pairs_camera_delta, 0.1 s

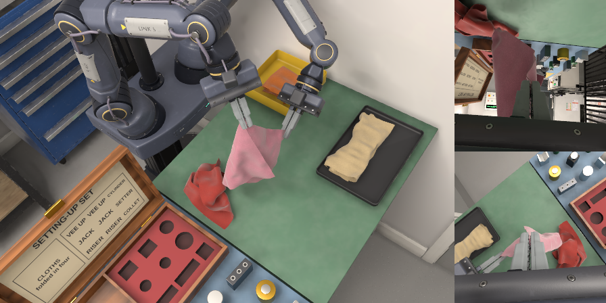R 39 -64 871, 33 76 56, -91 41 -2, 2. L 152 -48 1076, -43 90 12, 81 44 -40, 2. Camera 1091, -10 -55 -83

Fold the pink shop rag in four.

R: position x=+1 y=+9 z=+2 rotation rx=+4.4 ry=+3.8 rz=+6.0 grip=-2 | L: position x=+12 y=-16 z=-5 rotation rx=+4.5 ry=+2.7 rz=-1.8 grip=-2
